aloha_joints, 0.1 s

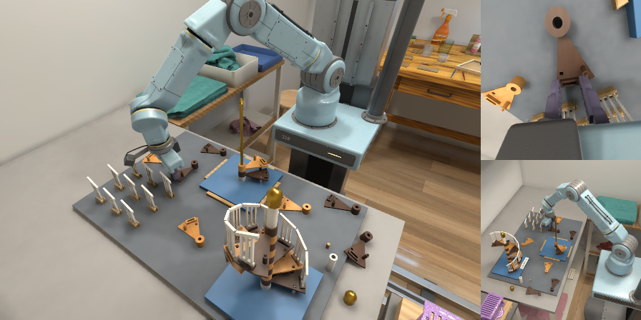R joints 19 51 -9 88 -7 57 153, 571 -229 39, -11 4 -99, 31 95 0, 25. Torso joints 503. Base. Camera 939 286 566, -63 -45 -64, -57 82 -1
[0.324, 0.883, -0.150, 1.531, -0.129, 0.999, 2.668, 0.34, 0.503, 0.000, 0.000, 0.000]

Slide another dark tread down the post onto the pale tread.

[0.317, 0.827, -0.143, 1.571, -0.162, 1.013, 2.605, 0.00, 0.503, 0.000, 0.000, 0.000]
